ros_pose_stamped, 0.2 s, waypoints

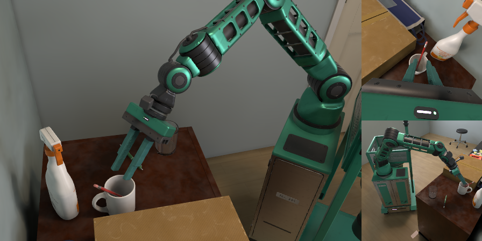R 658 676 138, 19 60 -78, 98 -19 10, 32. Camera 276 1173 801, 33 -71 -62, -89 -46 6
pose: {position: {x: 0.6583, y: 0.6755, z: 0.1381}, orientation: {x: -0.717, y: -0.613, z: -0.283, w: 0.174}}
gripper: {position: 0.0317}

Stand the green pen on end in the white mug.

pose: {position: {x: 0.6674, y: 0.6502, z: 0.1453}, orientation: {x: -0.660, y: -0.675, z: -0.322, w: 0.072}}
